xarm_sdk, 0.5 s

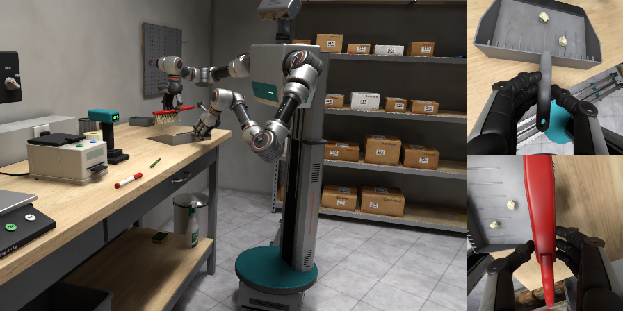R 478 -348 1031, 1 0 -100, 48 -88 0, 30, tips 0 -24 144, 23 23 147, 0 23 147, -23 23 147. L 399 -75 955, 18 -59 -78, -89 -44 13, 16, tips 0 16 145, 23 -14 145, 0 -18 146, -23 -15 146. Base. Camera 925 1672 1306, -36 -90 -24, -93 36 4
right.set_servo_cartesian([477.7, -347.9, 1030.6, 179.8, -0.5, 28.5])
right.set_gripper_position(199)
right.move_thumb(0.0, -23.9, 144.4)
right.move_index(23.0, 23.4, 146.6)
right.move_middle(0.0, 23.3, 146.6)
right.move_ring(-23.0, 23.3, 146.5)
left.set_servo_cartesian([399.0, -75.3, 954.7, 170.5, -37.3, -58.1])
left.set_gripper_position(110)
left.move_thumb(0.0, 16.3, 144.7)
left.move_index(23.0, -13.9, 145.5)
left.move_middle(0.0, -17.8, 146.4)
left.move_ring(-23.0, -14.9, 146.3)
base.move(0.0, 0.0, 0.0)

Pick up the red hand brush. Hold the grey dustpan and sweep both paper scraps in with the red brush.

right.set_servo_cartesian([445.4, -364.3, 1030.6, 180.0, -0.9, 35.6])
right.set_gripper_position(102)
right.move_thumb(0.0, 8.2, 129.4)
right.move_index(23.0, 3.6, 139.7)
right.move_middle(0.0, 3.5, 139.7)
right.move_ring(-23.0, 3.5, 139.7)
left.set_servo_cartesian([398.6, -75.2, 956.8, 170.3, -36.8, -57.9])
left.set_gripper_position(165)
left.move_thumb(0.0, 20.8, 144.4)
left.move_index(23.0, -18.4, 145.7)
left.move_middle(0.0, -22.4, 146.8)
left.move_ring(-23.0, -18.2, 146.0)
base.move(-0.1, 0.1, 0.0)
